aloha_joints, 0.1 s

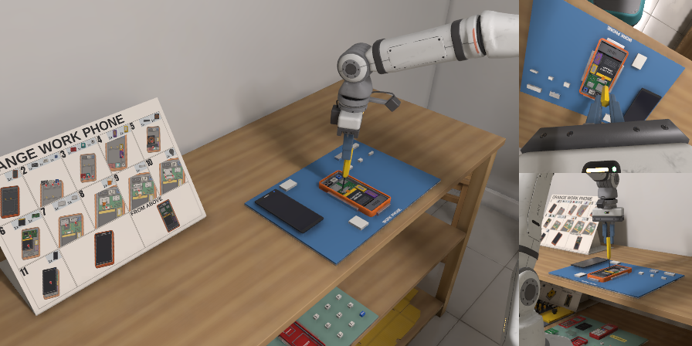R joints 3 22 93 0 66 165, 595 -25 136, 0 0 -100, -22 98 0, 13. Torso joints 347. Camera 306 948 775, 39 -72 -58, -88 -47 0
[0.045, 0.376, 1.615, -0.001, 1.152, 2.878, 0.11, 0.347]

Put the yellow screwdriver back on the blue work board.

[0.046, 0.373, 1.608, -0.001, 1.161, 2.686, 0.06, 0.347]
